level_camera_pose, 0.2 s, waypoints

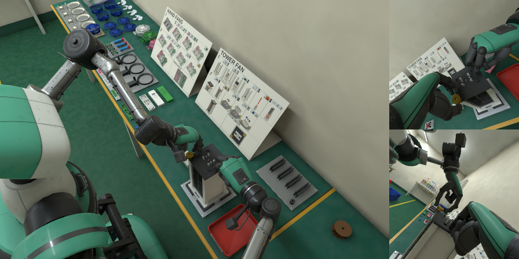R 41 744 425, -39 70 60, -39 -72 58, 0, tips 21 44 80, 17 46 124, 6 43 75, -10 40 66, -22 39 59. L -42 729 468, 1 100 -2, -78 0 -63, 28, tips 15 -25 124, 24 -68 125, 7 -69 126, -10 -40 64, -22 -40 58. Base. Camera 985, -3 79 61, 100 4 0
R510686356461570560461428558000t500500500i500500500m500500500r500500500l500500500 L490682367501600498422500437028t500500500i500500500m500500500r500500500l500500500 B500500500

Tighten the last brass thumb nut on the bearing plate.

R511687356462570560462429559000i503487494 L490683367501600499456500410028t500499499i500501500m500501500r500500501l501500501
